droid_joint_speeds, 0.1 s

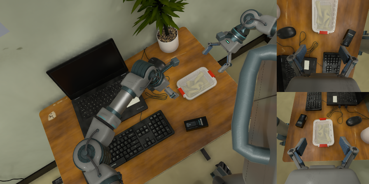R joints 89 64 -90 83 -43 70 -82, 533 -291 152, 3 77 -64, 100 -3 0, 96. L joints 97 11 -90 77 -80 72 -27, 542 -89 157, -1 -35 -94, -100 2 0, 96. Torso joints 280. Camera 109 80 1072, 47 -5 -88, -49 -84 -22

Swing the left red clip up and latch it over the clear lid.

[0.04, 0.09, 0.01, 0.09, -0.06, -0.03, 0.04, 0.00, -0.04, 0.06, 0.05, 0.04, 0.04, -0.03, -0.11, 0.00, 0.000]
